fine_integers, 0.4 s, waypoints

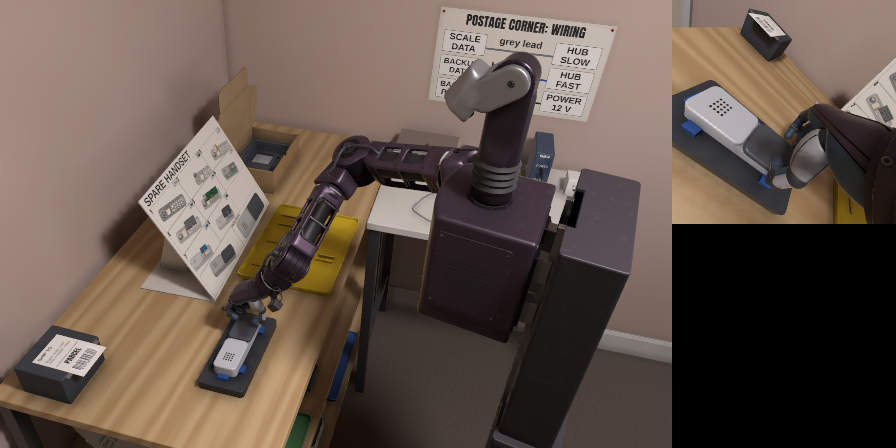R 490 30 63, 0 2 -100, 98 21 1, 19, tips 15 18 92, 13 61 93, 5 36 63, -9 34 56, -18 33 50. Base. Camera -39 758 1003, 33 -73 -60, -90 -43 4
48979,3041,6305,-19668,-24358,-333,1854,1489,1759,9164,1348,6106,9320,532,3641,6259,-860,3402,5577,-1798,3328,5024,0,0,0

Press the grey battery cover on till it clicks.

46471,1852,13562,-20182,-25041,-3180,4726,1264,-212,10343,1203,7975,10400,530,3643,6312,-862,3409,5590,-1773,3329,5025,0,-1,1
